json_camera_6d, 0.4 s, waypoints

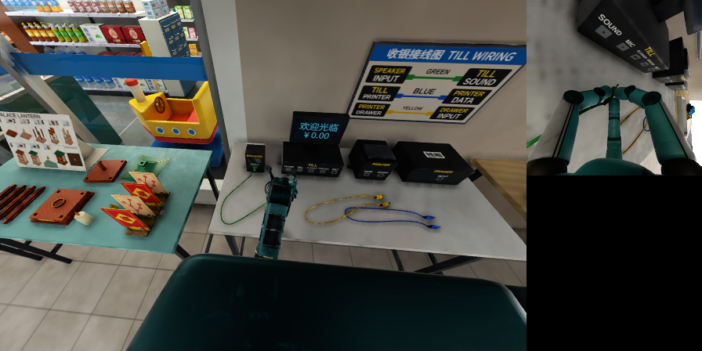R 127 43 758, 60 -7 80, 80 3 -59, 7, tips 0 -13 152, 8 5 150, -12 7 152. Base. Head -85 50. Camera 1488, 0 -64 -76
{"arm": {"position": [0.127, 0.043, 0.758], "rotation": [-0.018, -0.997, -0.080, 0.803, 0.033, -0.595], "gripper": 0.007, "thumb": [0.000, -0.013, 0.152], "index": [0.008, 0.005, 0.150], "middle": [-0.012, 0.007, 0.152]}, "base": [0.000, 0.000, 0.000], "head": [-1.483, 0.871]}

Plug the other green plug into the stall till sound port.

{"arm": {"position": [0.121, 0.020, 0.779], "rotation": [-0.376, -0.913, -0.160, 0.903, -0.322, -0.286], "gripper": 0.000, "thumb": [0.000, -0.005, 0.148], "index": [0.002, 0.001, 0.147], "middle": [-0.001, 0.000, 0.146]}, "base": [0.000, 0.000, 0.000], "head": [-1.482, 0.871]}
